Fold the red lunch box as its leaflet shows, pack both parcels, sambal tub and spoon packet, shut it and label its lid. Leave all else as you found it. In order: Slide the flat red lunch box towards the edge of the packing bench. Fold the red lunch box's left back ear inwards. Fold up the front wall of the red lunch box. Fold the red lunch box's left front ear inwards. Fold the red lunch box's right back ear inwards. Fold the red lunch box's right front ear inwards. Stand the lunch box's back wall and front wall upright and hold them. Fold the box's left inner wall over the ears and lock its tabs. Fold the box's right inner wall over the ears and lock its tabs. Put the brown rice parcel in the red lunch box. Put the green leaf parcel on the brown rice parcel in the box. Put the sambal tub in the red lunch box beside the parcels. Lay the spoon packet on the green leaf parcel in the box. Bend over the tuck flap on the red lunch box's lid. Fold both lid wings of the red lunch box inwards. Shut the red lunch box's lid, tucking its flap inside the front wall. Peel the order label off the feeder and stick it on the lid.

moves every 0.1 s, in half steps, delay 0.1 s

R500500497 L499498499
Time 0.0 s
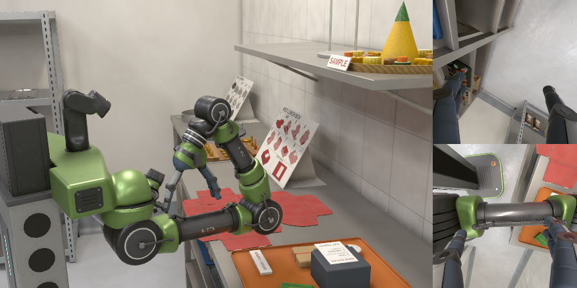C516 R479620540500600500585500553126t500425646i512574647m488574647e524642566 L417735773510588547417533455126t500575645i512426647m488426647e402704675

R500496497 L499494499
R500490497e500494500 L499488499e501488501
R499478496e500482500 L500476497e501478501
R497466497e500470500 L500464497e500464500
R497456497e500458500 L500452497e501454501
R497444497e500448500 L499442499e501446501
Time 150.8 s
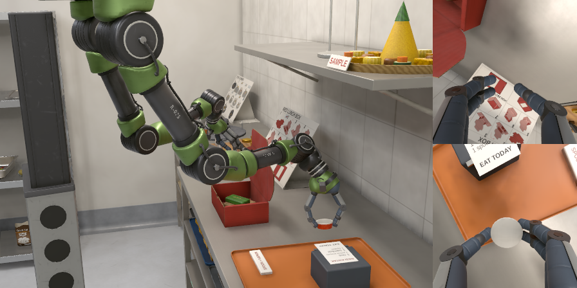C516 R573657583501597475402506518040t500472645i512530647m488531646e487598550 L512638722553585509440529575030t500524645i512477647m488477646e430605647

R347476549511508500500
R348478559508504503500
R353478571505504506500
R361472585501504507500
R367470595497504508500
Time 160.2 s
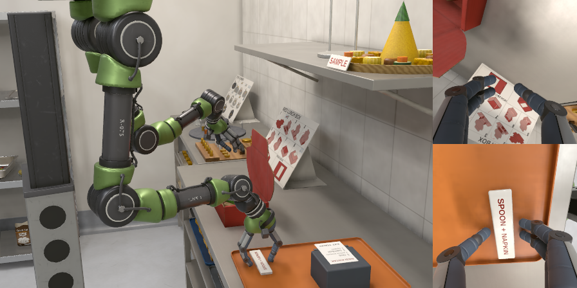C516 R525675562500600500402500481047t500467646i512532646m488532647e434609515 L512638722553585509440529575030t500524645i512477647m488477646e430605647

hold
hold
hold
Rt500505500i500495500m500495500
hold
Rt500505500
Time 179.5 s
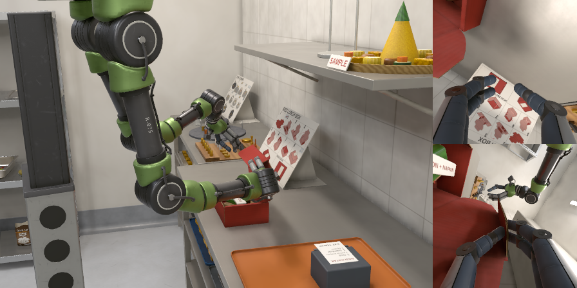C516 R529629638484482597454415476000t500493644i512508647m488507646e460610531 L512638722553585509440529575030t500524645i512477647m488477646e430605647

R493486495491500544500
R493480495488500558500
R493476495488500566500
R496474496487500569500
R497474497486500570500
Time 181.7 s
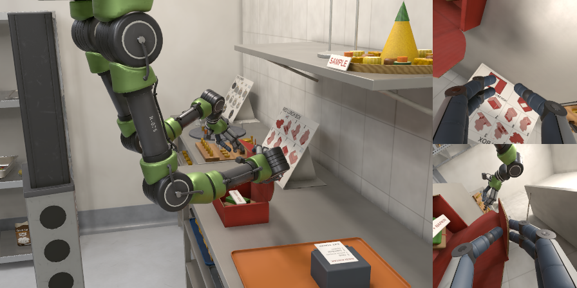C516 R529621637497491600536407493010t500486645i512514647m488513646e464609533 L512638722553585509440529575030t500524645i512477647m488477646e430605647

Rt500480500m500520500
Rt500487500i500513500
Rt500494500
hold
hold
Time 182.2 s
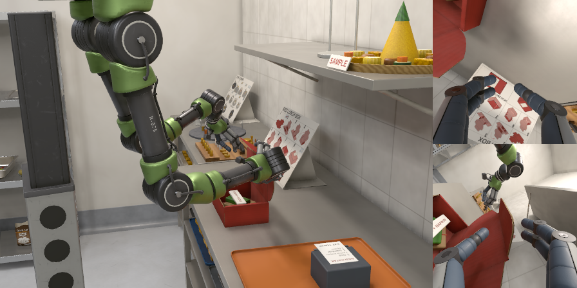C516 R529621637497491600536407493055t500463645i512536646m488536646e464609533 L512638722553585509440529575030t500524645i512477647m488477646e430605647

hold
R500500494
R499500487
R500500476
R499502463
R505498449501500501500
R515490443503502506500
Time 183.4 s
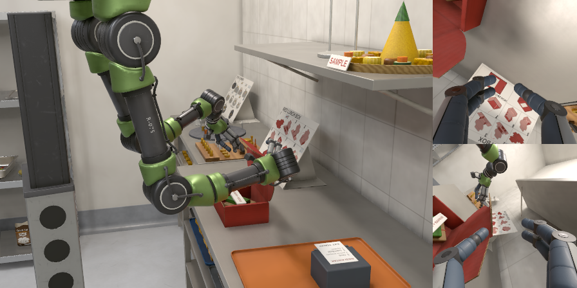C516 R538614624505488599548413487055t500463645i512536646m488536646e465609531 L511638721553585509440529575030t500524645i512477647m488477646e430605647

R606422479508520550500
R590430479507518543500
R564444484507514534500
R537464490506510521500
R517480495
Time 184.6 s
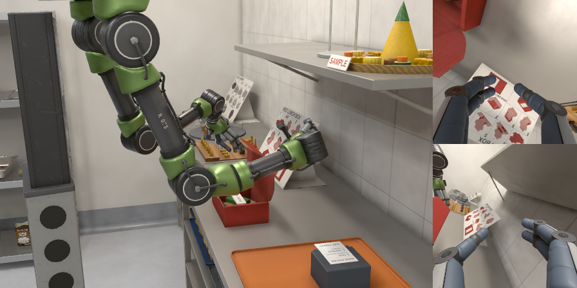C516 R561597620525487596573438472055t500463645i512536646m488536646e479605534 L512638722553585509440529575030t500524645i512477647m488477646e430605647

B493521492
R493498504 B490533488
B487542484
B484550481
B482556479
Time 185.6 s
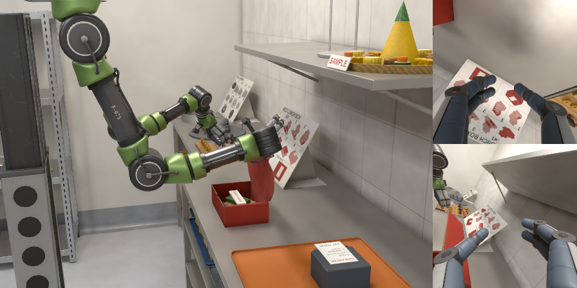C516 R537597639536487592569437464055t500463645i512536646m488536646e445605563 L500638746553585503450529581030t500524645i512477647m488477646e411605681

B486547482
B488539485
B490529489
B494518494
hold
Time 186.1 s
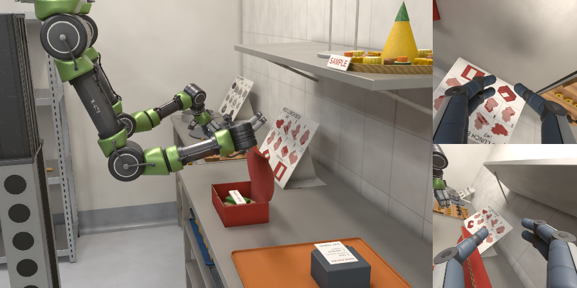C516 R526597651542487590567437460055t500463645i512536646m488536646e430605580 L496638760554584499455529584030t500524645i512477647m488477646e402605700

hold
hold
hold
hold
hold
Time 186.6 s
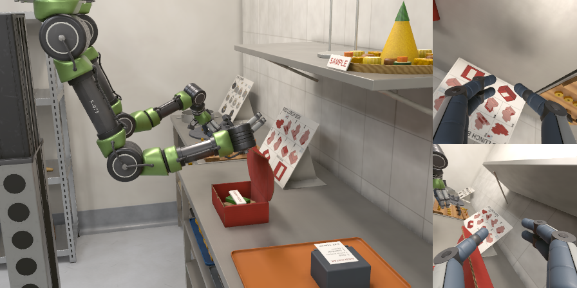C516 R526597651543487590567438459055t500463645i512536646m488536646e429605582 L496638760553585500455528585030t500524645i512477647m488477646e402605702

hold
hold
hold
hold
R496502490500500503500 L502498490492494497500t500509500i500491500m500491500
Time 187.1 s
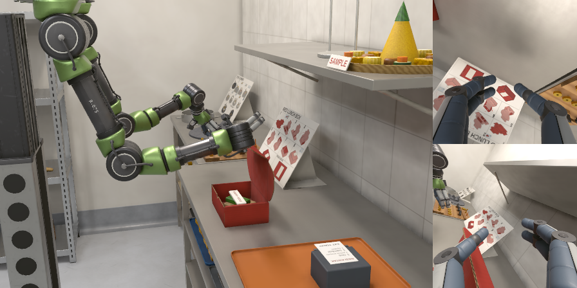C516 R525597652542487590567437459055t500463645i512536646m488536646e429605582 L496638761553585500455529585030t500524645i512477647m488477646e402605702

R494506484497502506500 L504500480483488494500t500513500i500487500m500487500
R490514468492504512500 L508502465468476489500
R488524454488506519500 L513504450454466485500
R487536439486508526500 L519506436440458485500
R487546427486510532500 L523506427434454485500
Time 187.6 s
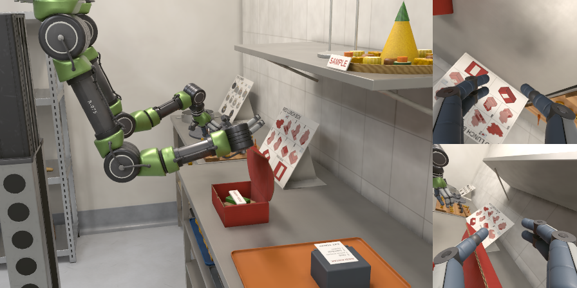C516 R525599648545493589570440460055t500463645i512536646m488536646e427606581 L497638756558581493448543574054t500536645i512465647m488465646e402605702

R487556422486512538500 L526508425431454487500
R490558419487512539500 L527510420430454492500
R495560421487514539500 L529512419429456494500
R500560424489514541500 L529512419429456497500
R509560427489516541500 L531512422429454500500
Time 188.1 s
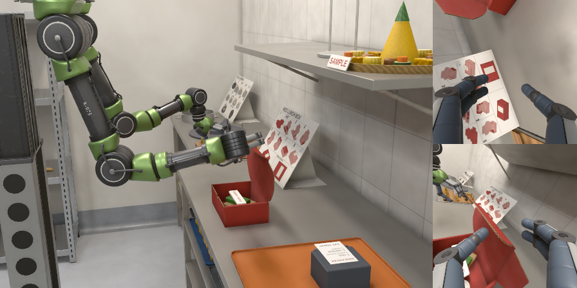C516 R523611632551513585580455459055t500463645i512536646m488536646e423607577 L503640740570569479436573525056t500537645i512464647m488464646e403605703

R518558431488516543500 L533510423430454504500
R526556440488518543500 L533508426432454509500
R533556450488518546500 L531504428433454516500
R537558463488520546500 L531500430434456520500
R538560476488520546500 L530496432434458526500
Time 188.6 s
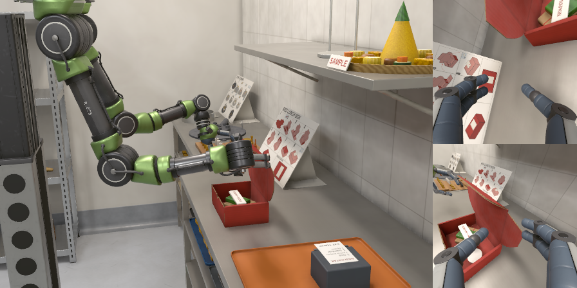C516 R527624618553536577585477452055t500463645i512536646m488536646e427606574 L511642724576559472435568467056t500537645i512464647m488464646e405604703

R537562490488520546500 L525490433434460529500
R534560501488516543500 L522484433434462531500
R526548514490506531500 L520478433432466533500
R517530525494494517500 L517476433434472534500
R513518532497486506500 L518482437446484530500
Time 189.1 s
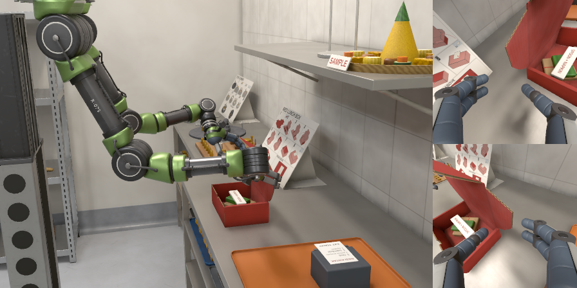C516 R535637616547557567582500443055t500463645i512536646m488536646e437602574 L517641710573559466441529425056t500537645i512464647m488464646e409603703

R510512534499484501500 L523490443462498521500
R509510533500484500500 L529502449480512513500
R507508529500486500500 L529510454490520507500
R506506521500490500500 L524510464496520501500
R502504514500492500500 L515508475500514500500
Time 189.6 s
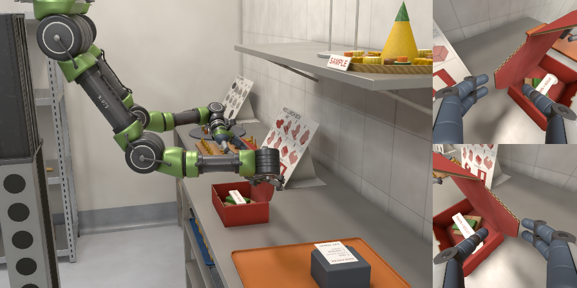C516 R538640623538559571588501452055t500463645i512536646m488536646e446597576 L522639698564560451440499420056t500537645i512464647m488464646e417598704

L508504488500508500500
L502500493
hold
hold
R497498500
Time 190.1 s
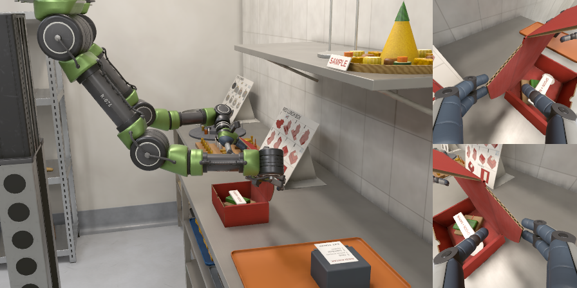C516 R538641625535559572589501455055t500463645i512536646m488536646e448596577 L524641695560560447435499424056t500537645i512464647m488464646e422596705

hold
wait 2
R497498503 L497498503
R496498504
hold
hold
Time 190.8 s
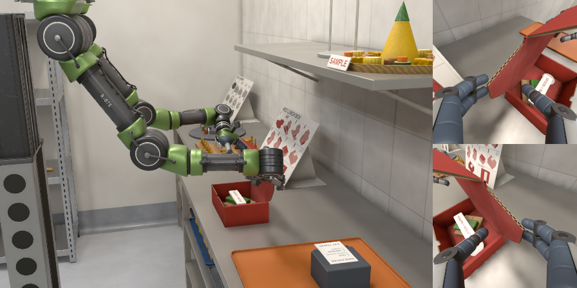C516 R538641625535559572589501455055t500463645i512536646m488536646e448596577 L524641695560560447435499424056t500537645i512464647m488464646e422596705

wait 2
R494498500500502500500t500505500i500495500m500495500 L497498497501498499500t500495500i500505500m500505500
R493498501500506500500 L495498494501496499500
R491498502500508500500t500505500 L493498493500494500500i500505500
R491498502500508500500t500505500i500495500m500495500 L493498493500492500500t500495500i500505500m500505500
R493498504500508500500t500505500i500495500m500495500 L495498494500492500500t500495500i500505500m500505500
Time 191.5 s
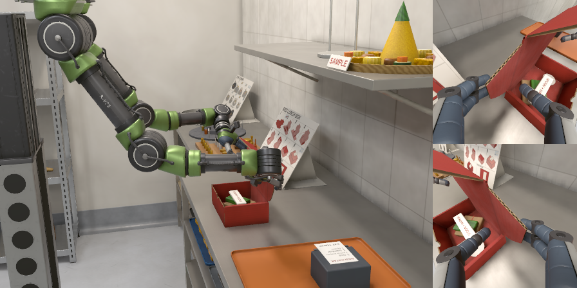C516 R537641625537560571588502453047t500468645i512532646m488532646e446597577 L524641694561560448436499423048t500533645i512468647m488468646e421597704

R493498504500508500500t500505500m500495500 L495498494500492500500t500495500i500505500
R491498505500508500500t500505500i500495500m500495500 L493500493500492500500t500495500i500505500m500505500
R491498505500508500500t500505500i500496500m500495500 L493498493500492500500t500495500i500505500m500505500
R490498504500508500500t500505500i500496500m500501500 L492498494500492500500t500495500i500505500m500505500
R490498504500508500500t500505500i500496500m500501500 L492498494500492500500t500495500i500505500m500499500
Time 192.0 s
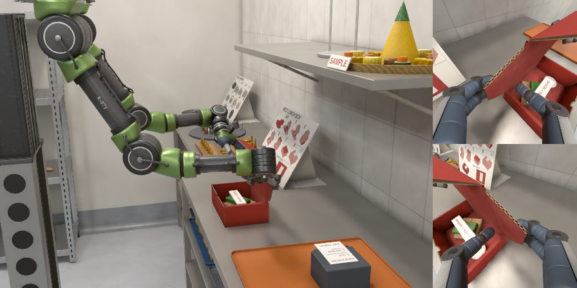C516 R536641626541560569585501448034t500475645i512526646m488526647e442599577 L523641693564560452441499420034t500526645i512475647m488474647e417599702

R491498502500508500500t500505500i500496500 L493498493499492499500t500495500i500505500
R493498504500508500500t500505500i500496500 L493498493499492499500t500495500i500505500
R491498505500508500500t500505500i500496500 L493498493500492500500t500496500i500505500
R491498505500508500500t500505500i500496500 L493498493500492500500t500496500i500505500
R490498504501508499500t500505500i500496500 L493498493500490500500t500495500i500505500
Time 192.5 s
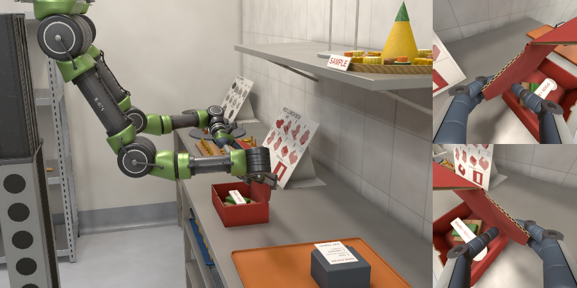C516 R535641627545560566582502443025t500482645i512520646m488528647e438601578 L522641692567560456445499416025t500519645i512482647m488472647e414601701

R491498502500508500500t500505500i500496500 L493498493500492500500i500505500
R491498502500508500500t500505500i500496500 L493498493500492500500t500495500i500505500
R493498504500510500500t500505500i500496500 L496498493500492500500t500495500i500505500
R493500504500512500500t500505500i500496500 L495498494500488500500i500501500
R493500504500516500500t500505500i500496500 L495500494500482500500t500495500
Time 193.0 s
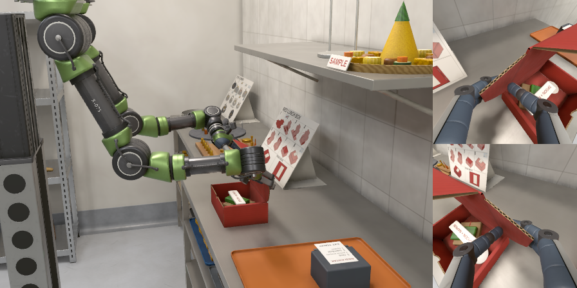C516 R534641628549560564579502438015t500489645i512515646m488528647e434603578 L522641691569560460450499413015t500512645i512488647m488472647e410603699

R491498505499526499500t500504500i500496500 L493498493501472499500t500495500
R490498507499536499500t500504498i500497499m500495499 L493498490501464499500t500495500
R487498509499544499500t500511493i500491496m500489497 L491498487501456499500t500494497i500508497m500506499
R485498511500548500500t500518489i500485493m500483495 L492498486500452500500t500487493i500515494m500513497
R485498514500550500500t500518489i500485493m500484495 L494498484500450500500t500482488i500521491m500518495
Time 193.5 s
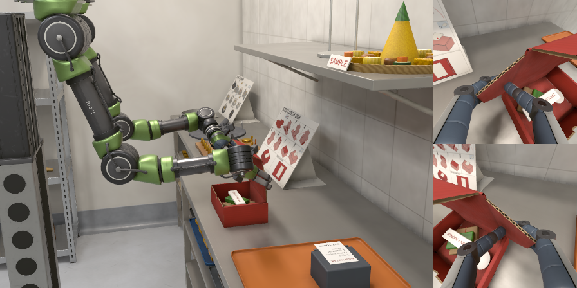C516 R533641629560560553565501424007t500494644i512511646m488526646e425607579 L521641689576560474468499405010t500507646i512487647m488473647e402607694

R487498515499550499500t500515492m500485496 L494498481501450499500i500517492
R487498515499550499500i500485493 L494498481501452499500t500483491i500517493
R487498515500550497500t500513493i500484493 L492496480501452499500i500517492
R485498516500548497500 L492498480500452497500t500485492i500518492
R487500518502546496500 L494498479500452494500
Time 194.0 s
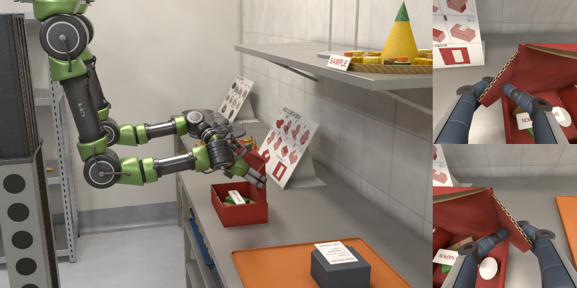C516 R531641631574561528535500406000t500499642i512510645m488520645e411610580 L520641687579561502503500400000t500503643i512491646m488480645e390610688

R488500519502544496500 L497498479502456493500
R488500519500542494500t500512494i500482492 L497500476502458493500
R488500525502538493500 L500500473502464493500i500520491
R488502528502532490500 L500500470500468492500
R482506525505520482500 L493504471502480482500t500488493i500521489
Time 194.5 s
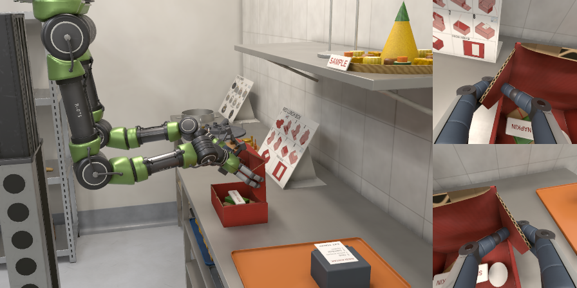C516 R529641634581558504504500400000t500500642i512511646m488519645e405610581 L520641684577558528534500406000t500501642i512490647m488482645e384610685

R477510516507510472500i500479490m500492498 L484510477504490472500
R471514507508502468500i500478489m500494498 L478514482506496468500i500524488m500506499
R472516502507500469500m500495499 L476514486507500469500
R477514502504498475500m500496499 L481514491507502475500i500526487m500503499
R483514502501498480500t500511494i500476488 L485512492506504480500
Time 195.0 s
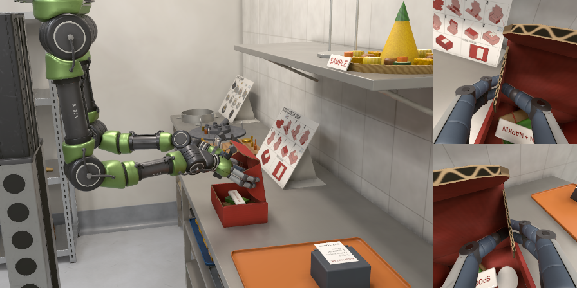C516 R526642636590543498496505400000t500500642i512513647m488516644e399611578 L517642680583543536542495410000t500501642i512488647m488485644e378611685

R486512502502496485500 L489510494505504485500
R489512502502496487500 L490510493503504489500
R489512502500496489500 L490510493505504490500
R491510502499496490500 L492510494503504492500
R491510502500496492500 L493508495503504492500t500489494i500527486
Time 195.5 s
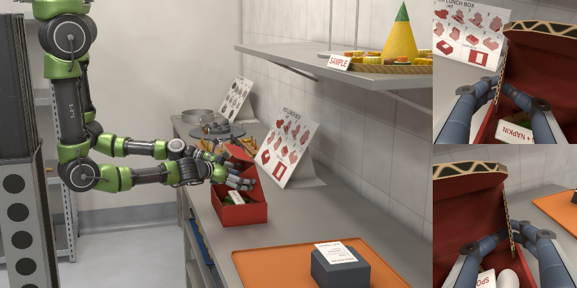C516 R524644636595532500497508400000t500500642i512513647m488516644e396611577 L515644680587532536541492409000t500501642i512488647m488485644e375611685

R493510501499496493500 L493508495503504492500
R493510504499496493500 L495508494505504493500
R493510504499496493500t500510495i500475487 L496508493505504493500
R493510504500496492500 L496508493505504493500
R493510504500496492500 L496508493503504492500
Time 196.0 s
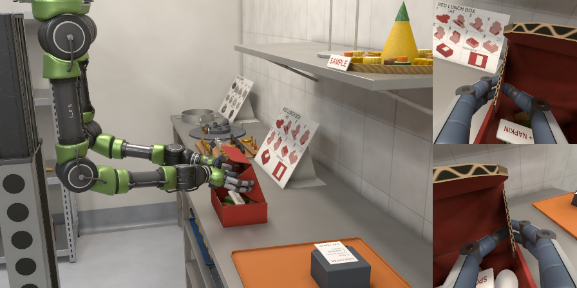C516 R522645635596526501499508400000t500500642i512513646m488516644e395611576 L514645680589526536539492408000t500501642i512488647m488485644e374611685

R493510504500496492500 L495510494503504492500
R494512503500496492500 L496510496503506492500i500528485m500503500
R494512503499494490500 L496510496505506490500
R493514501499492487500 L494512497506508489500
R493516501499490484500 L495514494509510486500
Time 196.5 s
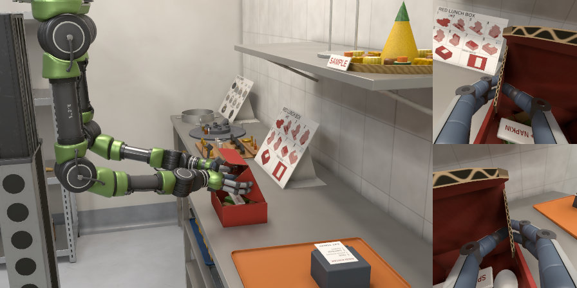C516 R521646635598520502501509400000t500499643i512513646m488516644e395611576 L512646679591520535537491408000t500501642i512488647m488485644e373611686

R492518500498490480500 L493516495509510483500
R492520497497488476500i500474486m500497499 L492518497512512478500
R490520495497486473500 L489518500514514474500t500489495i500527486
R490522490494482470500 L488520505518520475500i500528485m500501499
R492520486490478471500 L487518509522522477500i500529484
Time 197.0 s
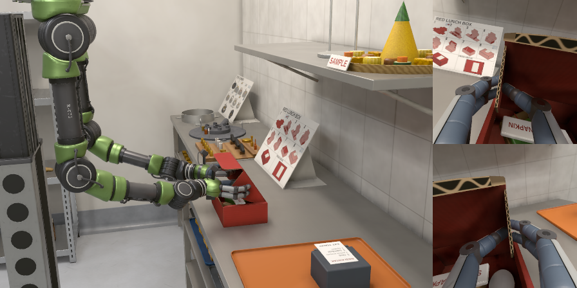C516 R519649634599507509509507401000t500499643i512513646m488515644e395611576 L510649679595507530530493405000t500502643i512488647m488485645e374611685

R493518487488480475500 L488516511519520482500
R495514488491484481500 L490512507515516486500
R495510491495490488500 L491508505509510492500t500489494i500526485m500507497
Rm500499500
L497502503
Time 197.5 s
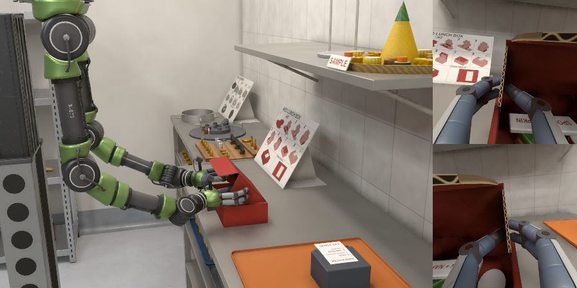C516 R518651632597492521521499402000t500498643i512512646m488514644e398611578 L508651680598492518518501402000t500503644i512490647m488487643e377611685

Lt500487493m500503499
Rt500512494i500478488m500494497 L499500501
hold
L499498499500500500500
hold
R500502497
hold
L499500501t500492496i500516492m500502499
L497500503t500499499i500503499m500501500
L498500504503500500500t500501500i500499500m500499500
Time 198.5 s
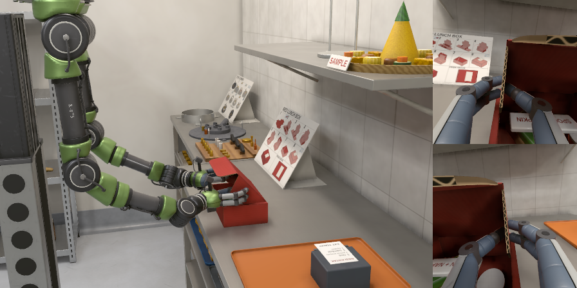C516 R518651632597491522522498402000t500497644i512511646m488513643e398611578 L508652681598492517517501401000t500504644i512490646m488488643e377611685

Lt500502500i500497500m500497500
Lt500503500i500496500m500496500
Lt500508500i500493500m500492501
Lt500521500i500486500m500482503
Lt500525500i500484500m500480503
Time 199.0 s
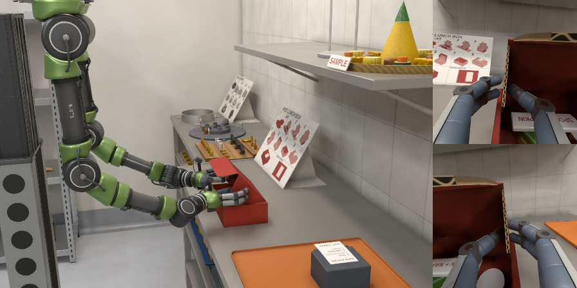C516 R518651632597491522522498402000t500497644i512511646m488513643e398611578 L508652681598492517517502402007t500509644i512486647m488484643e377611685

Lt500517501m500485503
Lm500494501
Lm500501501
Rt500511494i500477487 Lm500504500
hold
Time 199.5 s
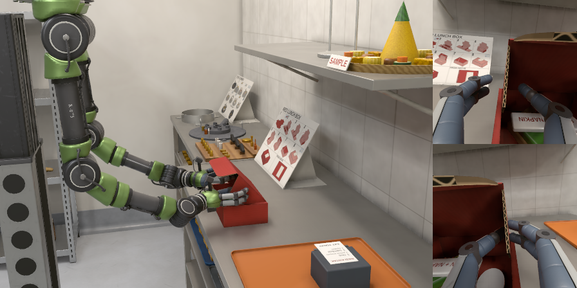C516 R518651632597491522522498402000t500497644i512511646m488513643e398611578 L508652681598492517517502402046t500532645i512470647m488467647e377611685

L499498501
L497498503
L496500504
L487500504
L472502502
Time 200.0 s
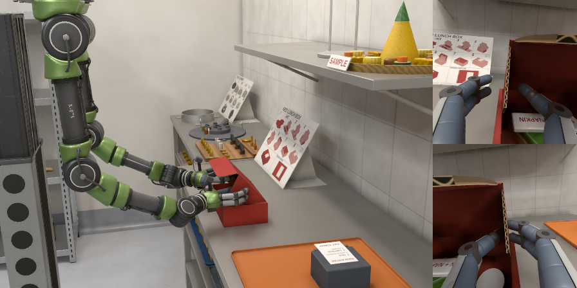C516 R518651632597491522522498402000t500497643i512511645m488513643e398611578 L508652682598492517517502402045t500532646i512470647m488470647e377611685

L450502499
L428502496
L415500497497498500500
L411496501490496507500
L416490509477490513500
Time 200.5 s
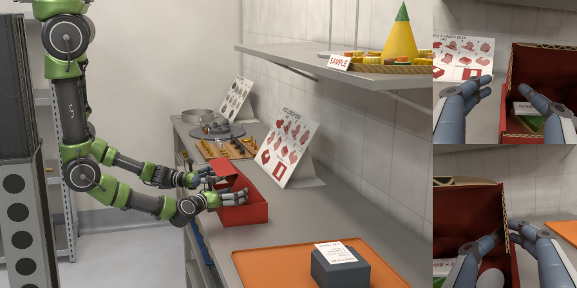C516 R518651632597491522522498402000t500497643i512511645m488513643e398611578 L498652682598492517517502402045t500532646i512470647m488470647e367611685

L426478520462482524500
L432462527452474528500
L434438526451472529500
L440410523464472523500
L455382517491478508500
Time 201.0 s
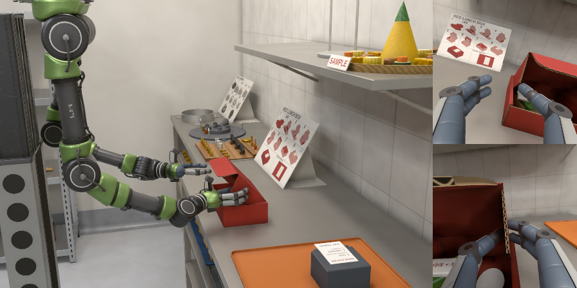C516 R518651632597491522522498402000t500497643i512511645m488513643e398611578 L483648686595513529531482407045t500532646i512470647m488470647e346607685

L474366510521486494500
L494364503546494482500
L507370493560498477500
L515380484570502473500
L517390474575504472500
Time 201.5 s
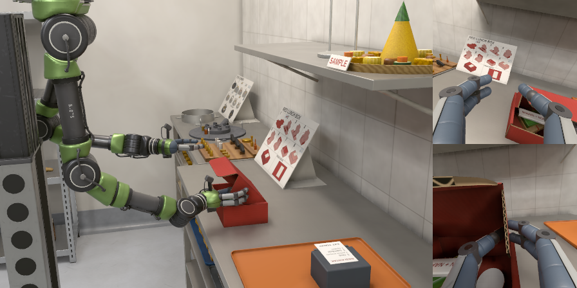C516 R518651632597491522522498402000t500497643i512511645m488513643e398611578 L477622688592506539539492408045t500532646i512470647m488470647e335602688

L517398465575506472500
L517406457576506470500
L516414450578508472500
L515422443578508472500
Rt500511495 L511428438578508472500
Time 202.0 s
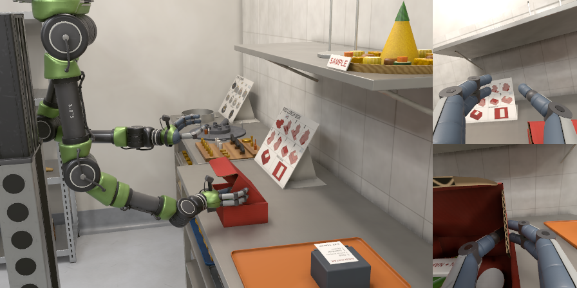C516 R518651632597491522522498402000t500497643i512511645m488513643e398611578 L481601680591469529539533414045t500532646i512470647m488470647e338604690

L511436433578508472500
L510446428578508472500
Rt500512495i500476487m500494498 L507454425578508472500
L506464421579508471500
L505472420579508471500
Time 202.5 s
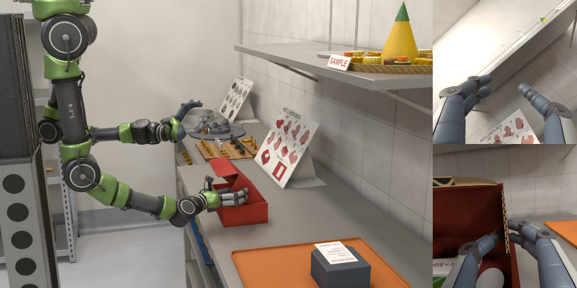C516 R518651632597491522522498402000t500497644i512511645m488512643e398611578 L483587666582443499545566440045t500532646i512470647m488470647e344606690

L506482418579508471500
L505492420579510473500
L506500421579510473500
L506508424579510473500
L509516427579508473500
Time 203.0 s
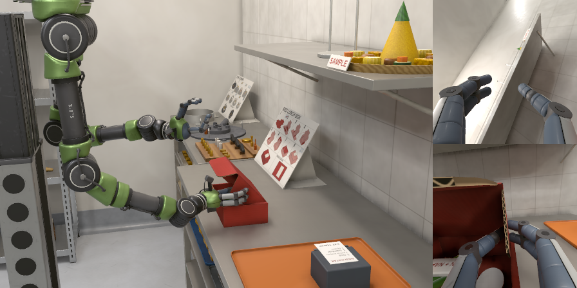C516 R518651632597491522522498402000t500497644i512511645m488512643e398611578 L484583648568439460558579479045t500532646i512470647m488470647e351608690

L508526430579508473500
L511532435580508475500
L511540441580510475500
L513544450582510476500
L514550457582510476500
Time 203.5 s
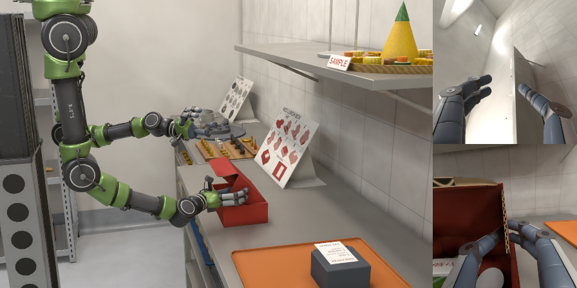C516 R518651632597491522522498402000t500497644i512511645m488512643e398611578 L486589633555461426572567518045t500532646i512470647m488470647e359609689

L518554464583510478500
L521556473581510479500
L523558481581508479500
L524558491583508481500
L527556500584510482500
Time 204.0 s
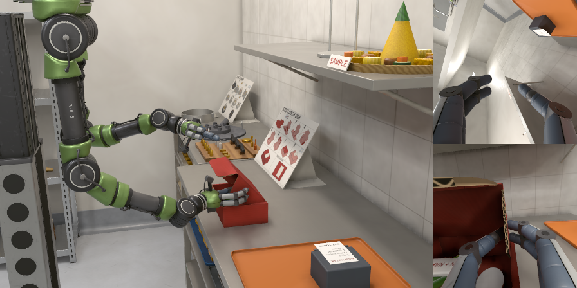C516 R518651632597491522522498402000t500497644i512511645m488512643e398611578 L490601626546501411583535543045t500532646i512470647m488470647e367611687

L529552508583510483500
L530550518583510486500
L530546527584508488500
L531540534584508491500
L530532541584508491500
